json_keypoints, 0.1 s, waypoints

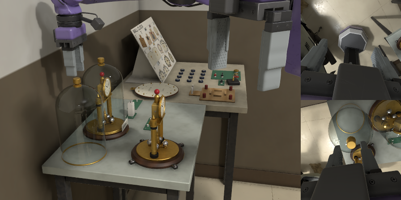R 623 -456 277, 0 0 -100, -63 -78 0, 40. L 531 125 414, 0 0 -100, 0 -100 0, 94. Base. Camera 836 473 551, -40 -84 -37, -90 44 -2
{"right": {"points": [623.8, -455.4, 396.8, 642.1, -432.3, 276.7, 604.4, -479.0, 277.0]}, "left": {"points": [531.1, 125.2, 534.2, 531.2, 68.3, 414.2, 531.2, 182.3, 414.2]}, "base": [0.0, 0.0, 0.000]}

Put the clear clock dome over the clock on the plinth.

{"right": {"points": [620.4, -455.5, 373.6, 639.9, -432.0, 253.8, 602.3, -478.8, 253.5]}, "left": {"points": [531.2, 125.6, 534.9, 531.2, 68.7, 414.8, 531.2, 182.7, 414.9]}, "base": [-0.2, 0.0, 0.000]}
